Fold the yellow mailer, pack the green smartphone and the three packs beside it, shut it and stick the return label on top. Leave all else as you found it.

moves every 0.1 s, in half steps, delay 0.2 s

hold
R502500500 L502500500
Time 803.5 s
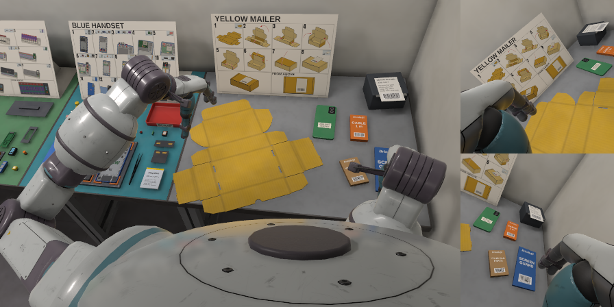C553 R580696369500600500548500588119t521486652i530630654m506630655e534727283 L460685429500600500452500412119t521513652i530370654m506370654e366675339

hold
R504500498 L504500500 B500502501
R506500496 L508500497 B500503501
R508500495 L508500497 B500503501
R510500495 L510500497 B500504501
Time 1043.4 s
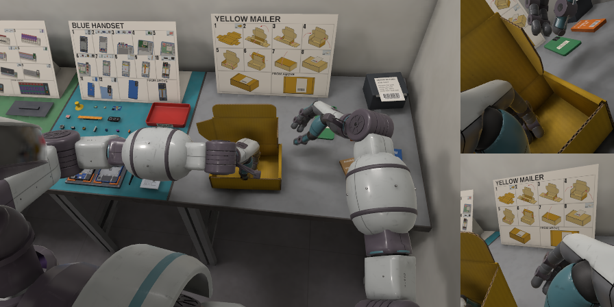C553 R533710428436577506509500600036t521530653i530586655m505586654e560696289 L493739416501600502464503407024t521464653i530420655m506419655e367685400

R495508418498494480500i500495500 L497454488e501484510
R493504396500494474500t500504500i500496500m500496500 L494420480502498498500t499500500e499470516
R489504393500492472500t500506499i500495499 L484412477500498498500t498496499i500498500m500499500e489470515
R480510403498490472500t500499500i500499500m500499500 L458432482497498494500t498499499i500495500m500496500e458482508
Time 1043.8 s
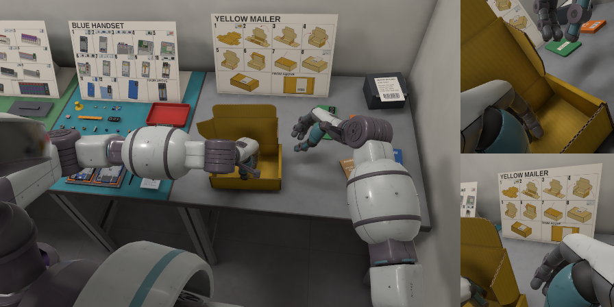C553 R533711417445583504507500600027t522534653i530581655m505582654e566692274 L493732415501600503464503407030t523471655i530420655m506419655e367682402

R467512421498490472500t500502500i500498500m500499500 L431452488493496489500t499502499i500494500m500494500e422492499
R443512449498490472500t500499500i500502500 L405468498491492485500m500496500e391498487
R420508475500488472500i500501500 L394476501490492483500e372496477
R403510494499486470500t500499500 L390482503488492481500e361492468
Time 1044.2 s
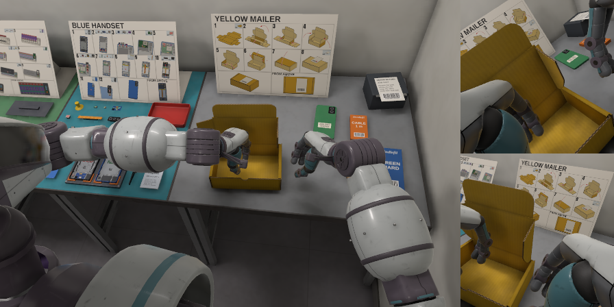C553 R528713397464593501500499600023t521536653i530579655m505581654e570685260 L482718411508600500467503406034t521469654i530415655m506415655e351679402

R397508511501486470500 L392484507488492479500e358488458
R402510528502486474500 L400490523490490475500e357482448
R412510546502488478500 L407496536489490471500e360476440
R425512563505492484500 L416500549489492469500e372472435
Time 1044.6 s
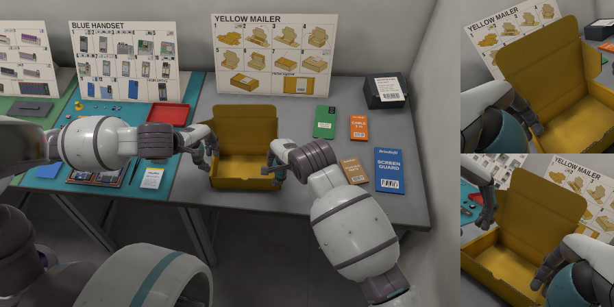C553 R508715397486599500491499600024t521536653i530580655m505580654e565693273 L459713412524597494473501404036t521471653i530414655m506414655e320677393

R436518572505494488500 L425504561491492469500e388470437
R453534564505494490500 L446504575493492470500e422474453
R470552551503496494500 L469504587494494472500e455484472
R487562535 L492504595496492476500e489498493
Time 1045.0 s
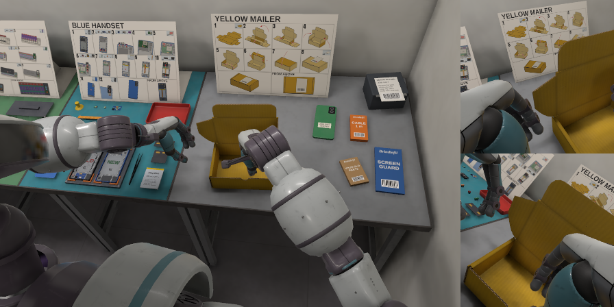C553 R493719411498600502484498599024t522536653i530580655m505580654e554702292 L443713423545589491480500402036t521471653i530414655m506414655e297670381

R496564522 L513504599496490480500e517510509
R501556512 L536500593499488484500e544524522
R502544504 L549496582501486488500
R502538498 L536500547499490492500
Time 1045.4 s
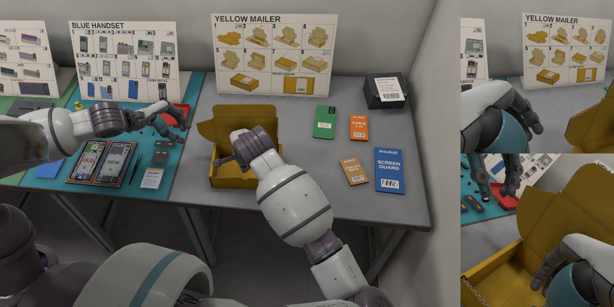C553 R490731418500600502483498599024t521536653i530580655m505580654e549706294 L443712444560580490485499401036t521471653i530414655m506414655e300671383

R502532500
R500530498 L502500500502498500500
R498530496
R500526498
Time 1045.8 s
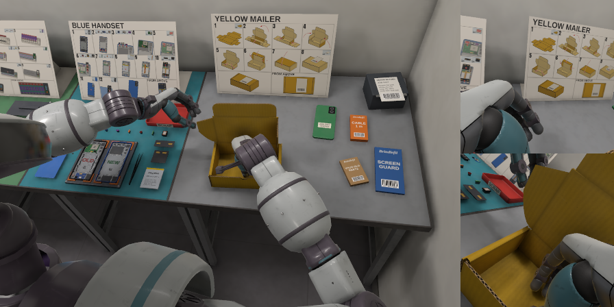C553 R491739418499600503483497599024t521536653i530580655m505580654e548708292 L449712453564577493490499400036t521471653i530414655m506414655e305675385

Rt501498501 L502504504
R502526502t502497502
R502526500502500500500
Rt501502500i500497499m500499500
